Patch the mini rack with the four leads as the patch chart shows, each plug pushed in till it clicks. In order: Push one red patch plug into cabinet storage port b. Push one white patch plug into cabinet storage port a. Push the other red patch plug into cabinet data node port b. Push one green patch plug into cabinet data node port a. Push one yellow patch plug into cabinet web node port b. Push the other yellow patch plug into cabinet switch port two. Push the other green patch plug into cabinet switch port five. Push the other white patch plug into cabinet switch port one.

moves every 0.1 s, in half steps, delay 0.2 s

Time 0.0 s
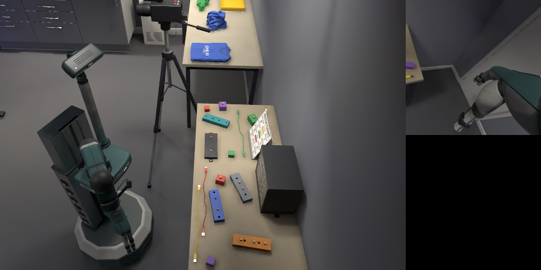C546 R431766374500600500547500412096t515488623i521606624m504606625e376755467

hold
R500498500
R500492500e500492500
R500486500e500484500
R500478500e500476502
R500472500e500470500
R500464500e500462500
R500458500e500460498
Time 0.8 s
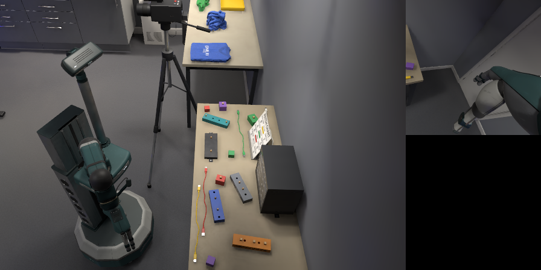C546 R431762374500600500547500412096t515488623i521606624m504606625e376751467

R500450500e503462494
R500448500e505464492
R500452500e503462494
R500458500e500458500
R500458500e500458500
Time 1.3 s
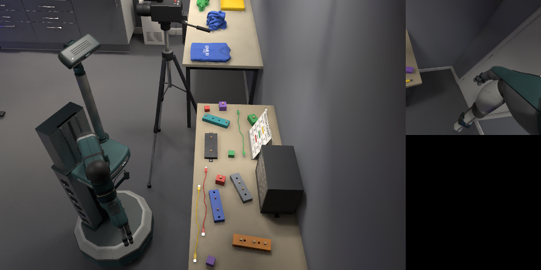C546 R431750374500600500547500412096t515488623i521606624m504606625e377741465

R500456500e500458500
R500458500e500458500
R500460500e500458502
R500458500e500458500
R500460500e500456502
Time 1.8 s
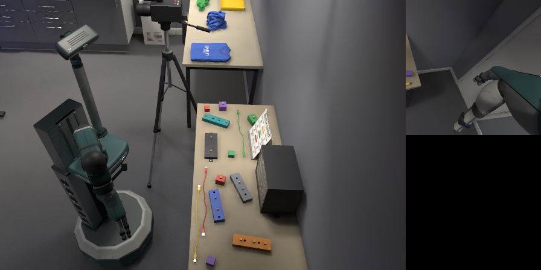C546 R431739374500600500547500412096t515488623i521606624m504606625e377729465

R500458500e500458500
R500458500e500458500
R500460500e500458502
R500458500e500460500
R500458500e500460498
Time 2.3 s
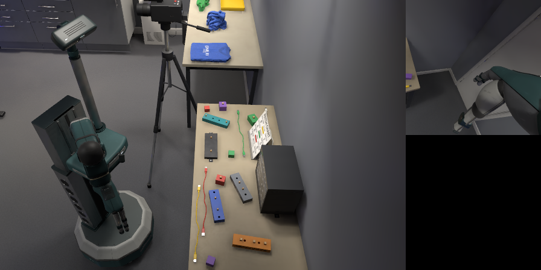C546 R431726374500600500547500412096t515488623i521606624m504606625e377718465

R500460500e500458500
R500462500e500458502
R500460500e500458502
R500458500e500458500
R500458500e500458500
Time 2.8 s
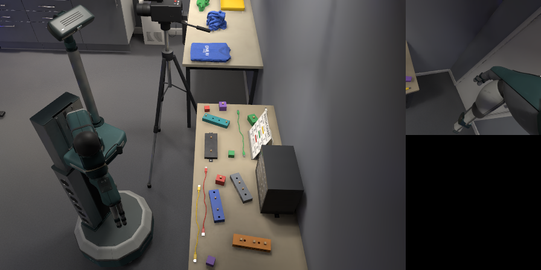C546 R431716374500600500547500412096t515488623i521606624m504606625e377707465

R500458500e500460500
R500460500e500458500
R500460500e500458500
R500458500e500460500
R500458500e500460500
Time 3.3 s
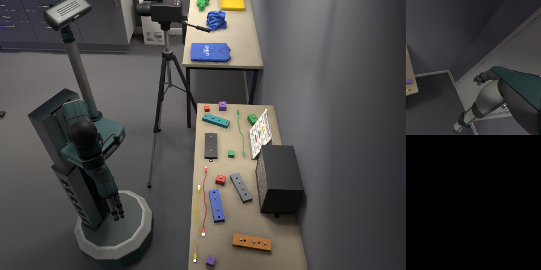C546 R431705374500600500547500412096t515488623i521606624m504606625e377695465

R500460500e500458502
R500460500e500458500
R500458500e500460500
R500460500e500458500
R500458500e500458500
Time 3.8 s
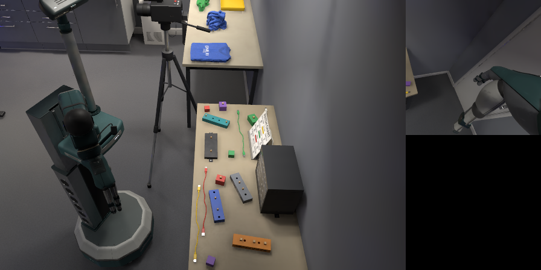C546 R431694374500600500547500412096t515488623i521606624m504606625e377684465

R500458500e500458500
R500460500e500456502
R500466500e497454506
R500472500e495452510
R500478500e497466506
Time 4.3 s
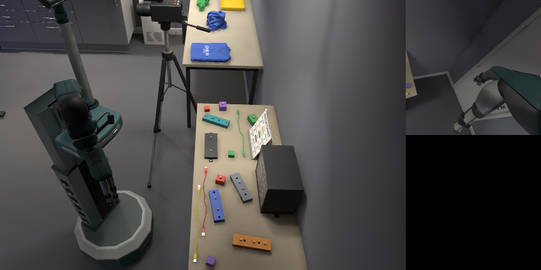C546 R431683374500600500547500412096t515488623i521606624m504606625e377673466

R500484500e500482502
hold
hold
hold
hold
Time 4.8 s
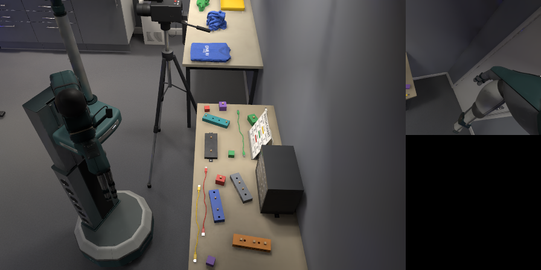C546 R431679374500600500547500412096t515488623i521606624m504606625e376668467

hold
Ri498500500m500487500
Ri496500500m500461491
Ri495500500m501444468
Rm502453454
Ri498500500m502476460
hold
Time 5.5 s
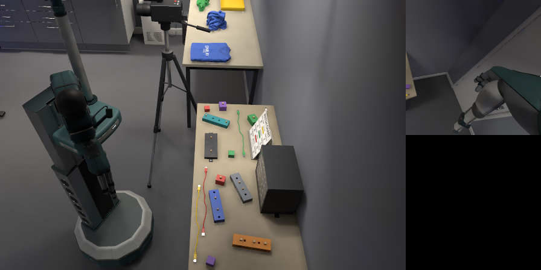C546 R431679374500600500547500412078t515488623i517605624m505557606e376668467

Rm500499492
hold
R506506505500498500500t500509501i499491501m500500499
R525520516500494500500t500512501i499489501
R546538528500490500500t500514501i500487501
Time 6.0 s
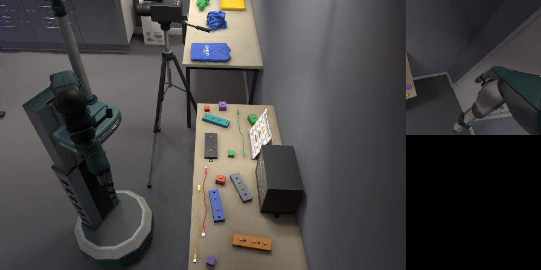C546 R431679374500600500547500412071t515488623i516605624m506544575e376668467

R562552542500488500500t500512500i500487500
R572562549502486500500t500513500i500487500
R573564553502484500500t500513500i500488500
R573564557500484500500t500512500i500488500
R573564561500484500500t500511500i500488500
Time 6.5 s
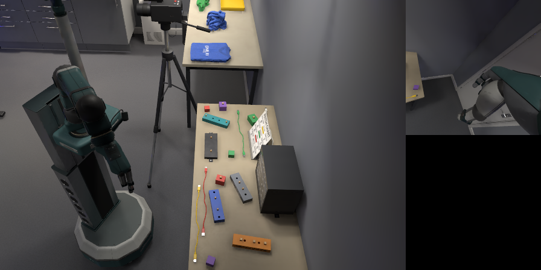C546 R445692383500600501556501417040t515509624i515583625m506543574e377664475

R570564563502484500500t500509500i500489500
R568564563502484500500t500508500i500495500
R568566565500484500500t500500499i500497500
R566566568500484498500t501514497i502484496m500500498
R562564572502484500500t500501500i500497500m500501500
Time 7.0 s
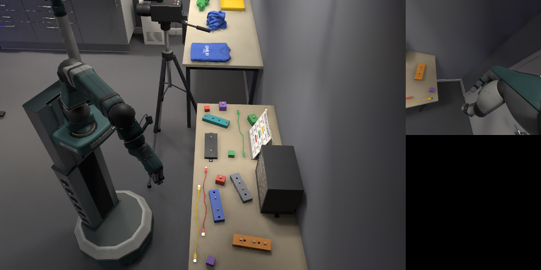C546 R463710399499600502568502427018t515523624i515569625m506543574e381662481

R560564572502484500500t501514497i502487496m500500498
R558566572502484500500t500496502i499508502m500500501
R555566575500484500500
R553564577500484498500t499493502
R551564579502486498500
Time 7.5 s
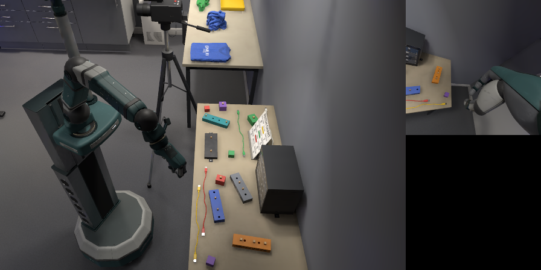C546 R480729419499600502579503439011t516528624i516565625m506543574e386663485

R549566581502484500500
R545568581502484500500
R543566582502484500500
R540566586502484500500
R536566586500484500500
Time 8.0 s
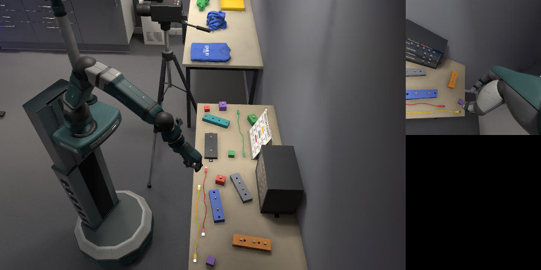C546 R493747440498600503587503451015t515526625i516568626m506544574e393665488

R534566586500484500500
R532566585502484500500
R530566587502484500500
R526568589502484500500
R524568589500484500500
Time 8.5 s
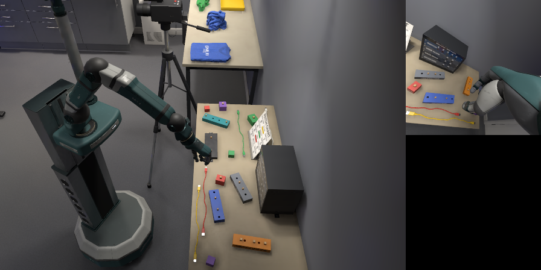C546 R501764460497600503593504464015t515526625i516568626m506544574e401670493

R520568588500484500500
R518570588502486500500
R516570588502486500500
R512572587500484500500
R508572585500486500500
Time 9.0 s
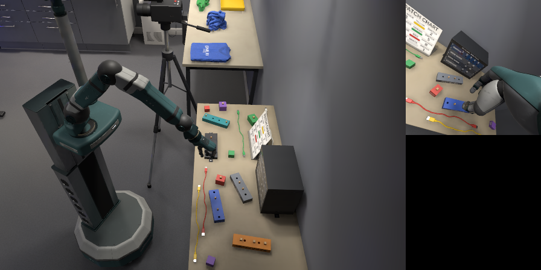C546 R506782483496600503597505478015t515526625i516568626m506544574e411676499

R506576583502486500500
R503582577500488500500
R502590568500488500500
R499592554500490500500
R498584538
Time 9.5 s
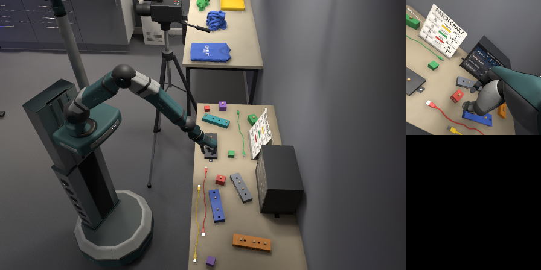C546 R508803504495600503599506491015t515526625i516568626m506544574e422687506

R498572524500498498500
R499554512500498498500
R497536506
R498516502
hold
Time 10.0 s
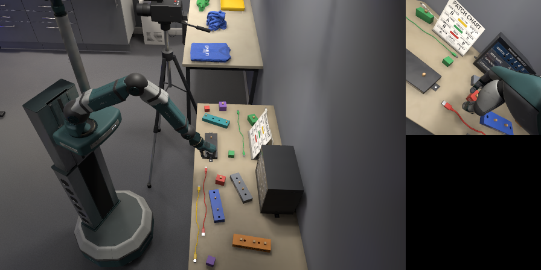C546 R508823512495600503600505495015t515526625i516568626m506544574e429699508

hold
R500500500
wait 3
R500512500
R498524500
R498536500
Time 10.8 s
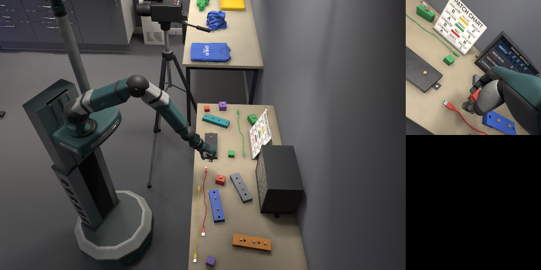C546 R508824512495600503600505495015t515526625i516568626m506544574e430700508

R500542500
R498546500
R496546500500498500500
R498546502
R498546502
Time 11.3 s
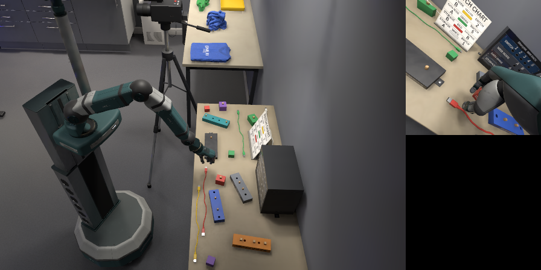C546 R507836512495600503600505496015t515526625i516568626m506544574e433708508

R498546500500500500500
R498544500
R498538500
R498530500
R498520500
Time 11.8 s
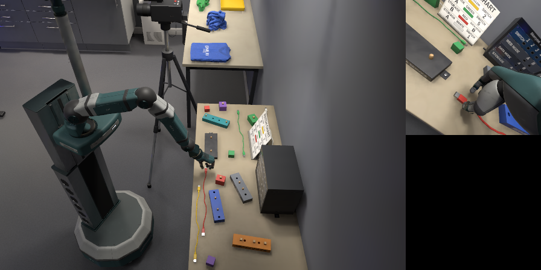C546 R507847512495600503600505496015t515526625i516568626m506544574e436718509

R500512500
hold
R500502500
hold
hold
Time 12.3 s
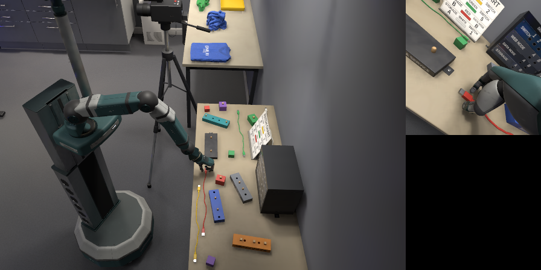C546 R507851512495600503600505496015t515526625i515568626m506544574e437721509

hold
hold
hold
R498500500i499501500
R498498500
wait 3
Rt500506500i500494500
hold
Rt500506500i501494500
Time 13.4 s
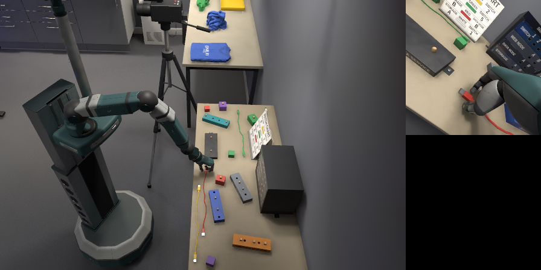C546 R506851512495600503600505496014t515526625i515567626m506544574e437720509

Rt500506500i501494500
Rt500505500i501494500
Rt500505500i501494500
Rt500503499i500496499
Rt501507497i501493497m500500498
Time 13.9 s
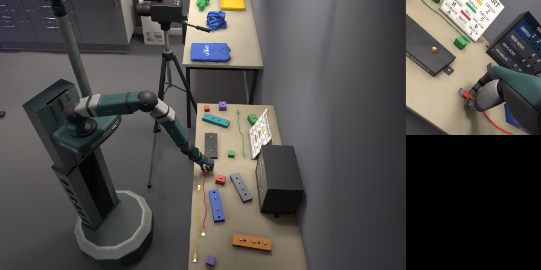C546 R506851512495600503600505496003t515533625i516559627m506543574e437720509

Rt501511496i502490496m500500497
Rt501512496i502490496m500500497
R500498498504504500500i502489497m500500497
R498500498510516499500m500500497
R498500496518528498500i501489496m500500497
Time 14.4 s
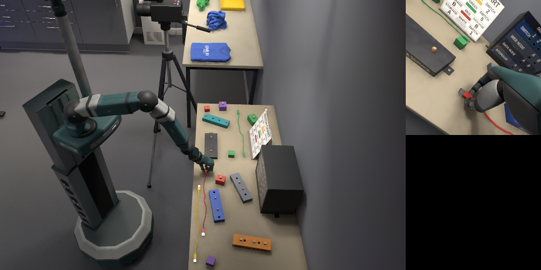C546 R506851512495600503600505495002t515535624i516559626m506544571e437720509

R498500496524536496500
R498500496527540492500m500500497
R495502493529542491500
R495502493529542489500
R494502495530540485500m500500497
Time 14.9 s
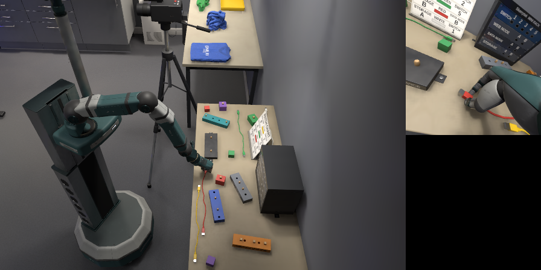C546 R506851512507596528592505460001t515535624i516559625m506544566e437720507

R494504495530538481500
R492504495532536479500
R492504497532534477500t503510497m500501498
R492506497533532473500
R492506497531528469500
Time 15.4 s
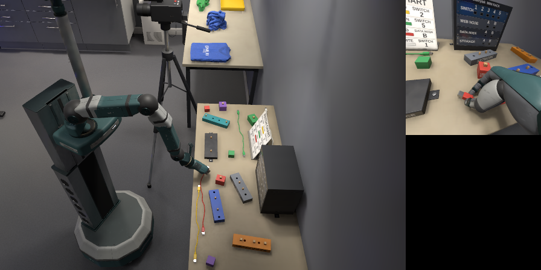C546 R506851512537580547574505433002t514535624i516558625m507545563e438724506

R492508497531524467500
R494508497529520467500
R496506498525514470500
R496504500516508479500
R498504500507504491500
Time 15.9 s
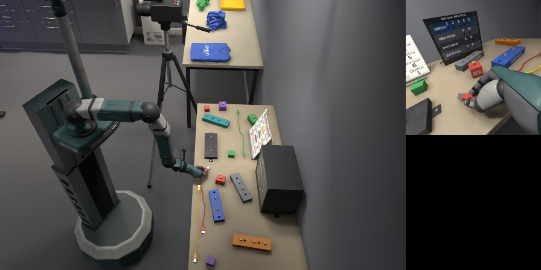C546 R505852512565553555562505421002t515534624i516558625m507545563e439737505

hold
hold
hold
hold
hold
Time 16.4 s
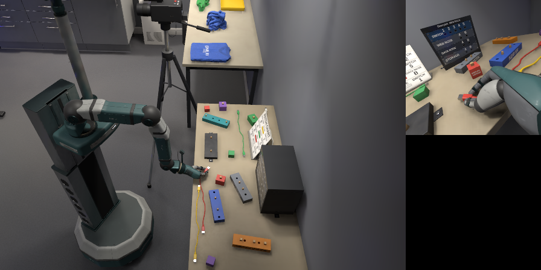C546 R505852512567550555561505421002t515534624i516558625m507545563e439740505

Rt502519493i503482493m500500501
Rt504529488i506473487
Rt504531486i506470485
R498494498
R494472495
R493446489500502500500i506470484m500500499
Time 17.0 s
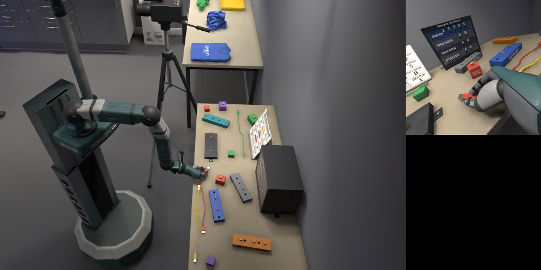C546 R505852512567550555561505421001t515536624i516558625m507545563e439739505

R499418484498502502500
R506400482496502504500
R512392481496502504500
R516392479496502504500
R520394480495500506500
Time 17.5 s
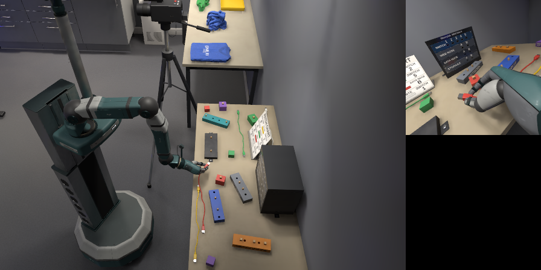C546 R505832508567552553560504420001t515536624i516558625m507545562e436717503

R524394480493500505500
R526394478493500505500
R526394476493500505500
R526396476493500505500
R528396477493500505500
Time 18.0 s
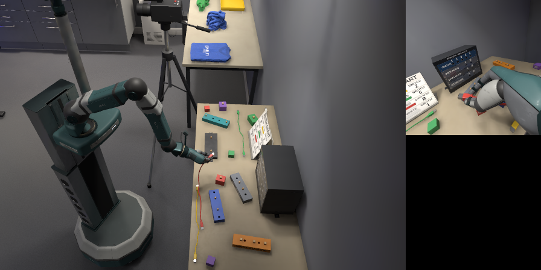C546 R511804502565558549559503419001t515536624i516558625m507545562e424691501

R528394477493500505500
R528394475495500506500
R529394473495500506500
R527396472493500505500
R525400470493500505500
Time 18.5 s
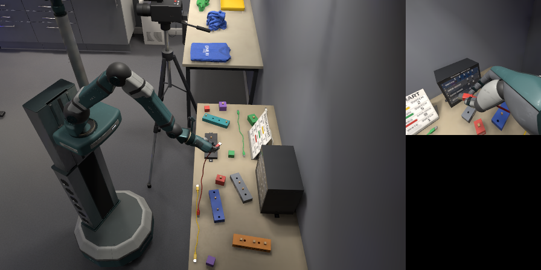C546 R518776495561564546559502419001t515536624i516558625m507545562e410675501

R521406466495502506500
R512420453495504506500
R501436442497506506500
R489458427499510506500
R476476413499514506500
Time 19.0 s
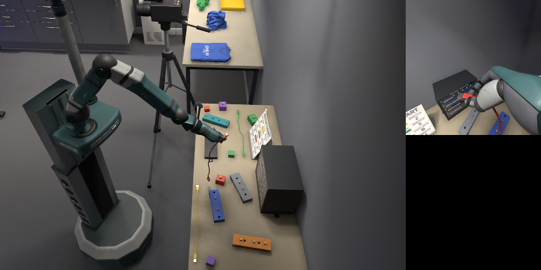C546 R523750484559570541557501418001t515536624i516558625m507545562e401668499

R465490404499516506500
R457496400502518504500
R453500401502518504500
R454500407502518504500
R455500418502516504500
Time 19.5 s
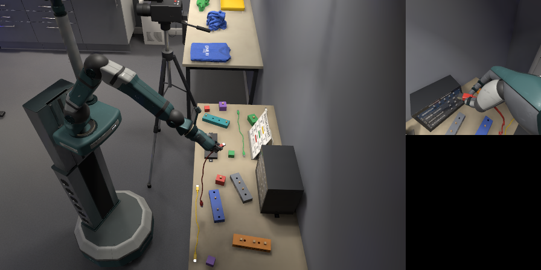C546 R515747462561572534545504411001t515536624i516558625m507545562e396666493

R459500428502514504500
R465500441502512504500
R472500453500508504500
R484500472500504502500
R493500489
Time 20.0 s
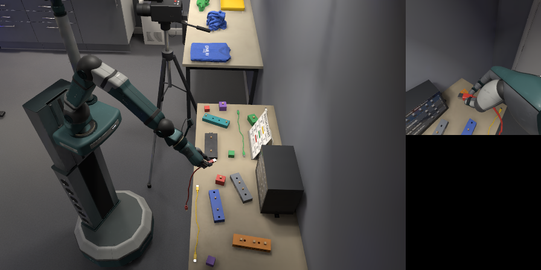C546 R505747443562574527533507406001t515536624i516558625m507545562e392665489

hold
hold
hold
hold
hold
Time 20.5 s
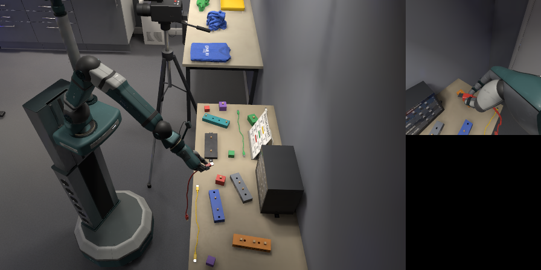C546 R504747440562574526532507405001t515536624i516558625m507545562e392665489

hold
Rt506530486
hold
hold
hold
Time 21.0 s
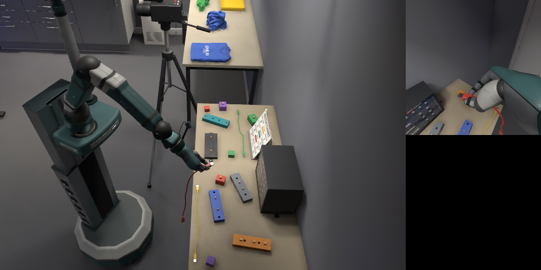C546 R504747440562574526532507405001t516536624i516558625m507545562e392665489

hold
hold
Rt502530486i506470485 B500500503
B500500512
B500500526
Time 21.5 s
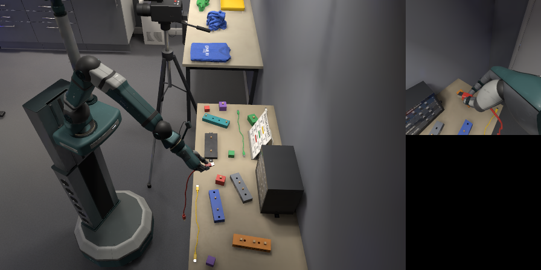C546 R504747440562574526532507405001t518536624i516558625m507545562e392665489

R500500502 B500500539
B500500549
R500500502 B500500558
B500500566
R500498502t501530486 B500500572
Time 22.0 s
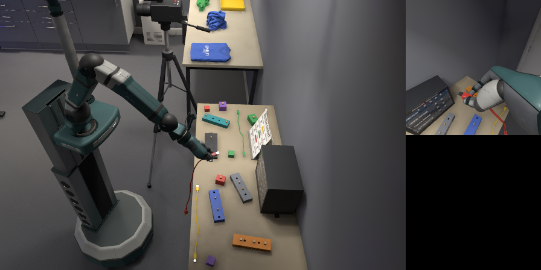C546 R512747462558574534544507410001t518536624i516558625m507545562e395665497

B500500576
B500500577
R500500500 B500500577
B500500574
R500500500 B500500569
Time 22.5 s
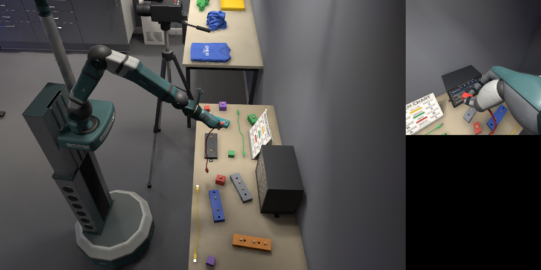C546 R520747512546574549567507426001t517536624i516558625m507545562e398665513

B500500563
R500500498 B500500555
R500500498 B500500544
R500500498t500530486i506470484 B500500532
R500500498 B500500521
